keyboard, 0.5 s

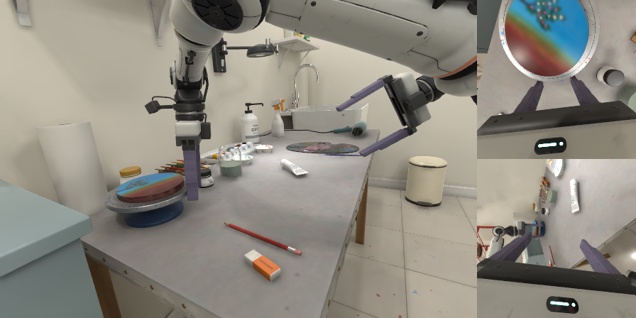R 295 112 608, -88 47 5, 47 88 -3, 128. L -125 207 529, -7 100 0, -7 0 100, 71. Camera 261, -2 26 97, 100 8 0

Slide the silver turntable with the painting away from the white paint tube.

L> d15 r7 w2 z3
